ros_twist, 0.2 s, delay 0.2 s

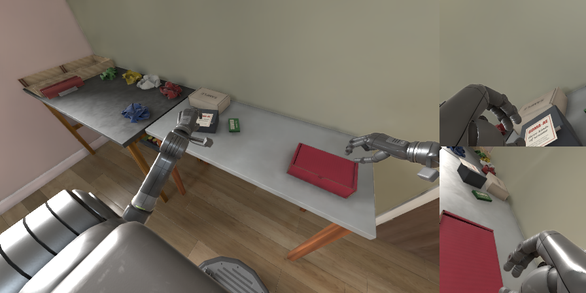R 638 -167 921, 15 31 -94, 40 85 34, 20, tips 15 29 124, 23 65 126, 6 64 125, -10 40 66, -21 39 59. L 499 417 939, 63 26 -73, -67 -29 -69, 18, tips 16 -32 123, 23 -65 125, 6 -65 124, -10 -40 65, -21 -39 59. Base. Head 31 45. Camera 83 42 1378, 57 37 -74, 52 -85 -2

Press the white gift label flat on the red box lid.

right_twist: {linear: {x: 0.000, y: 0.000, z: 0.000}, angular: {x: 0.00, y: 0.00, z: 0.00}}
right_gripper: {position: 0.020}
right_thumb: {thumb_x: 0.000, thumb_y: 0.000, thumb_z: 0.000}
right_index: {index_x: 0.000, index_y: 0.000, index_z: 0.000}
right_middle: {middle_x: 0.000, middle_y: 0.000, middle_z: 0.000}
right_ring: {ring_x: 0.000, ring_y: 0.000, ring_z: 0.000}
right_little: {little_x: 0.000, little_y: 0.000, little_z: 0.000}
left_twist: {linear: {x: 0.054, y: 0.028, z: -0.100}, angular: {x: 0.19, y: -0.46, z: -0.06}}
left_gripper: {position: 0.022}
left_thumb: {thumb_x: 0.000, thumb_y: 0.000, thumb_z: 0.000}
left_index: {index_x: 0.000, index_y: 0.000, index_z: 0.000}
left_middle: {middle_x: 0.000, middle_y: 0.000, middle_z: 0.000}
left_ring: {ring_x: 0.000, ring_y: 0.000, ring_z: 0.000}
left_little: {little_x: 0.000, little_y: 0.000, little_z: 0.000}
cmd_vel: {linear: {x: 0.000, y: 0.000}, angular: {z: 0.00}}
head: {pan: 0.00, tilt: 0.00}
